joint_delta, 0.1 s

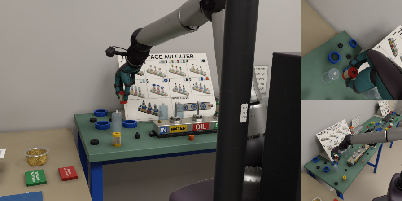R joints -14 18 -3 89 -5 36 10, 610 114 141, 0 0 -100, 100 8 0, 20, tips 15 30 124, 24 65 125, 6 65 125, -10 42 56, -22 41 51. Torso joints 585. Base. Camera -508 519 409, 88 -41 -23, -41 -91 2

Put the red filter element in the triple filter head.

R609439510561581501360485t502514496i499492498m500495498r500500500l500500500 B500500500
